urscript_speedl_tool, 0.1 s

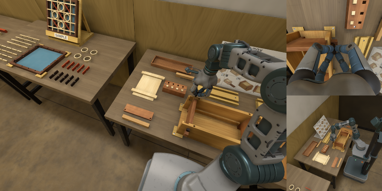R 310 571 439, 1 100 1, 93 -2 38, 14, tips 0 -15 157, 16 0 157, 0 18 156, -16 0 157. Base. Head 22 54. Camera 1544, 0 81 59, 100 0 0

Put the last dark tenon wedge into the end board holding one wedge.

speedl(in_tool([-0.015, -0.015, 0.021, 0.00, 0.00, 0.00]), a=5)
rq_move(255)
set_thumb([0.000, 0.000, 0.000])
set_index([0.000, 0.000, 0.000])
set_middle([0.000, 0.000, 0.000])
set_ring([0.000, 0.000, 0.000])
set_base([0.000, 0.000, 0.00])
set_head([0.00, 0.00])
